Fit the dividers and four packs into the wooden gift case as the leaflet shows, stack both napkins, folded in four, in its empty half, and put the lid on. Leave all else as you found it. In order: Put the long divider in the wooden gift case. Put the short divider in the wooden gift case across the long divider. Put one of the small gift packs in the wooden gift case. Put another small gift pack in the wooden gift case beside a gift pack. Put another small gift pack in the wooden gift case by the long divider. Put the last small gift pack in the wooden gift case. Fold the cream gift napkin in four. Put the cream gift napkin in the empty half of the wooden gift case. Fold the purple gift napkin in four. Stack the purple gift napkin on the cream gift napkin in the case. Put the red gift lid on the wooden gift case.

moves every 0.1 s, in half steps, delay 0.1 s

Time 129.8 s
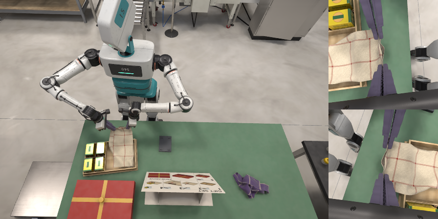C558 R416787386534594504512500401003e330708422 L439787389466594496488500599003e537719396

hold
R500498498 L500498498
R500482486 L502484486e502480496
R503464472 L505466472e502470494
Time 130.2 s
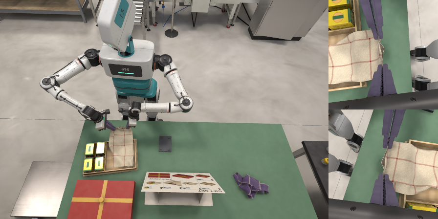C558 R416786386534594504512500401003e330708422 L439786389466594496488500599003e537719396

R505448460 L505448460e502470494
R507438452 L505438450
R507434448e522468476 L505432446
R507432446e524466478 L507432446e498480496
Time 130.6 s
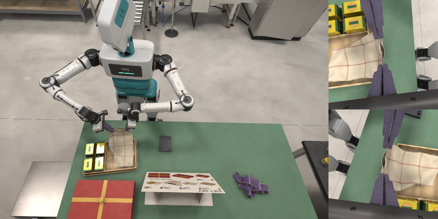C558 R417774377534594504512500401003e333703419 L440774379466594496488500599003e537713395

R507432442498500500500e526470479 L507432444498500500500e494466494
R507432438496500500500 L507434440496500500500
R507434436494500500500 L507432436494500500500
R509432434494500500500 L507432434494500498500
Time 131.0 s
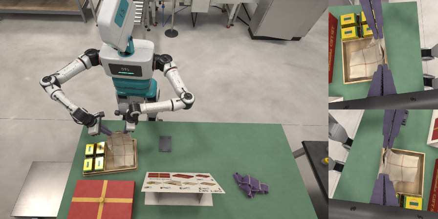C558 R419759364534594503512498401003e339697413 L442759366466594494488502599003e536705394

R509432434494500500500 L507432432494500498500
R507432434492500498500 L507432432494500500500
R507432432492500498500e544464483 L509432432492500500500
R507432432492502500500e552464481 L507432434492500498500
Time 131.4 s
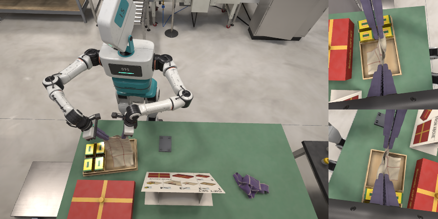C558 R420744349535594498512494401003e348691408 L444744351466594490489506599003e532698392

R507432434486502500500e544472485 L509432434488498498500
R509434434480500498500e536472491 L507434434480498498500
R507432434472500497500e522472496 L507432434472500497500
R507432434466502497500e508476502 L507432434466500497500
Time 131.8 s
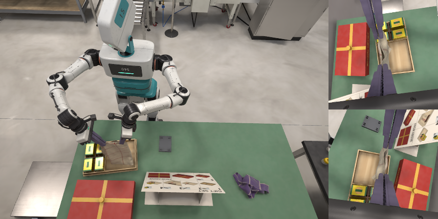C558 R422728334536592488512482402003e359684405 L445729337468593480489517598003e527690391

R507432434462502495500e498478506 L507432434462500495500
R507434438462500495500e494482508 L507434438462500495500
R505444450468500495500e494488504 L505444450470500497500
R505460464478500496500e496492504 L505462464478500498500
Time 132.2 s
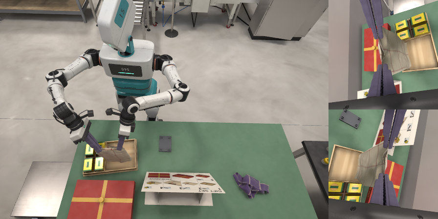C558 R424714320538585464511457411003e360679406 L447714323470585456490543590003e526683392

R502480480488500498500 L502482482488498498500
L500494494
L500498500498500500500
hold
